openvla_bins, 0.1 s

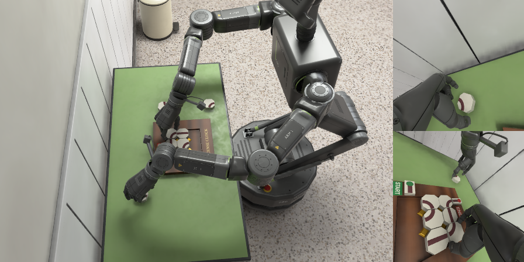R -104 8 1412, -1 54 84, -65 64 -41, 30, tips 14 15 124, 15 74 125, 6 45 63, -10 43 56, -22 42 51. L -201 216 1269, -1 54 84, 88 -40 27, 49, tips 15 -3 124, 15 -91 126, 6 -43 74, -10 -40 66, -22 -39 60. Camera 2027, 1 -54 -84

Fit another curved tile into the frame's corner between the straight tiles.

128 128 129 128 128 128 38 128 128 128 128 128 128 128 128 128 128 128 128 128 128 128 128 128 128 128 128 128 133 128 128 128 128 128 128 128 128 128 128 128 128 128 128 128
